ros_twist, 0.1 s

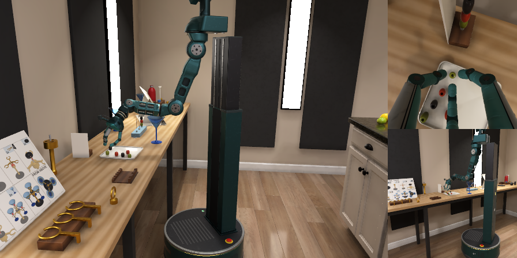R 576 -75 76, 42 -6 -91, -58 -78 -21, 28, tips 0 -22 153, 19 11 152, -19 11 152. Base. Camera 775 1612 593, -38 -89 -25, -92 39 1

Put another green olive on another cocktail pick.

twist: {linear: {x: -0.005, y: -0.003, z: -0.071}, angular: {x: 0.00, y: 0.00, z: 0.00}}
gripper: {position: 0.028}
thumb: {thumb_x: 0.000, thumb_y: 0.000, thumb_z: 0.000}
index: {index_x: 0.000, index_y: 0.000, index_z: 0.000}
middle: {middle_x: 0.000, middle_y: 0.000, middle_z: 0.000}
cmd_vel: {linear: {x: 0.000, y: 0.000}, angular: {z: 0.00}}
